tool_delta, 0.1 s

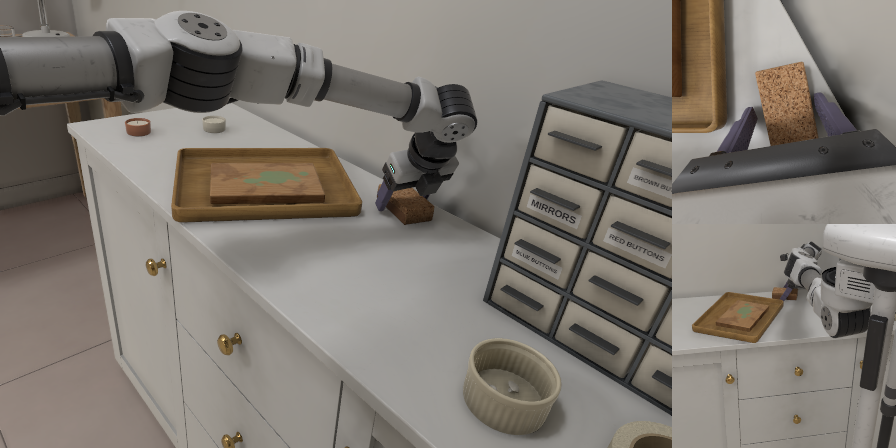R 156 405 821, -13 87 48, 91 -8 40, 77. Camera 427, 4 49 87, 100 -9 0

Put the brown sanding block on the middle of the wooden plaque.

R500500500500500500460
